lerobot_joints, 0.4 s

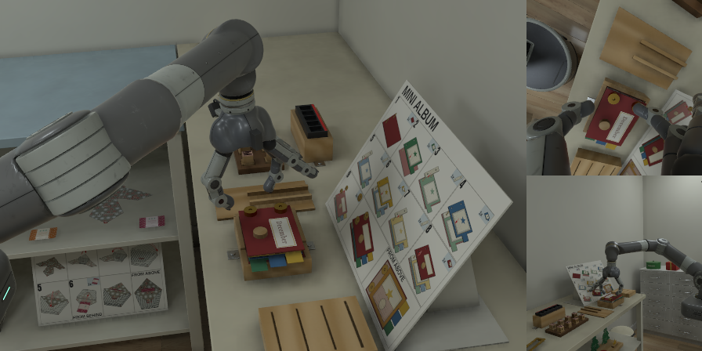R joints 21 59 88 93 -93 101 9, 567 287 101, 6 3 -100, 86 50 7, 64, tips 0 -45 172, 30 125 157, 0 42 174, -30 122 160. Torso joints 657. Base. Camera 612 -726 746, -1 86 -52, 100 0 -3
{"j1.pos": 20.7, "j2.pos": 59.1, "j3.pos": 87.7, "j4.pos": 92.6, "j5.pos": -93.1, "j6.pos": 100.9, "j7.pos": 9.2, "grip.pos": 42, "thumb_x.pos": 0.0, "thumb_y.pos": -44.9, "thumb_z.pos": 171.5, "index_x.pos": 30.3, "index_y.pos": 124.6, "index_z.pos": 156.7, "middle_x.pos": 0.0, "middle_y.pos": 42.5, "middle_z.pos": 174.1, "ring_x.pos": -30.3, "ring_y.pos": 121.7, "ring_z.pos": 159.7, "t1.pos": 656.8, "forward.pos": 0.0, "left.pos": 0.0, "turn_left.pos": 0.0}

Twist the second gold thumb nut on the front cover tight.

{"j1.pos": 32.4, "j2.pos": 56.0, "j3.pos": 100.6, "j4.pos": 105.0, "j5.pos": -96.4, "j6.pos": 91.5, "j7.pos": 20.3, "grip.pos": 45, "thumb_x.pos": 0.0, "thumb_y.pos": -46.3, "thumb_z.pos": 173.3, "index_x.pos": 30.3, "index_y.pos": 124.1, "index_z.pos": 157.1, "middle_x.pos": 0.0, "middle_y.pos": 45.8, "middle_z.pos": 176.5, "ring_x.pos": -30.3, "ring_y.pos": 125.2, "ring_z.pos": 156.4, "t1.pos": 656.9, "forward.pos": 0.2, "left.pos": 0.0, "turn_left.pos": 0.0}
